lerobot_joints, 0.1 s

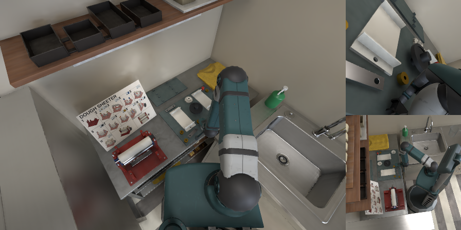R joints 5 71 118 -49 -25, 491 -38 29, 7 -26 -96, 97 25 0, 9, tips 15 29 124, 15 64 125, 6 43 69. Torso joints 884. Base. Camera 9 174 971, 53 1 -85, 1 -100 0
{"j1.pos": 5.0, "j2.pos": 71.5, "j3.pos": 118.0, "j4.pos": -49.2, "j5.pos": -24.5, "grip.pos": 10, "thumb_x.pos": 15.1, "thumb_y.pos": 29.1, "thumb_z.pos": 123.8, "index_x.pos": 15.1, "index_y.pos": 63.6, "index_z.pos": 125.3, "middle_x.pos": 6.0, "middle_y.pos": 43.3, "middle_z.pos": 69.4, "t1.pos": 883.8, "forward.pos": 0.0, "left.pos": 0.0, "turn_left.pos": 0.0}

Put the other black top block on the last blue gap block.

{"j1.pos": 5.0, "j2.pos": 71.1, "j3.pos": 118.3, "j4.pos": -49.1, "j5.pos": -24.5, "grip.pos": 0, "thumb_x.pos": 15.3, "thumb_y.pos": 34.1, "thumb_z.pos": 122.6, "index_x.pos": 16.1, "index_y.pos": 57.5, "index_z.pos": 124.3, "middle_x.pos": 6.0, "middle_y.pos": 43.2, "middle_z.pos": 67.4, "t1.pos": 883.9, "forward.pos": 0.0, "left.pos": 0.0, "turn_left.pos": 0.0}
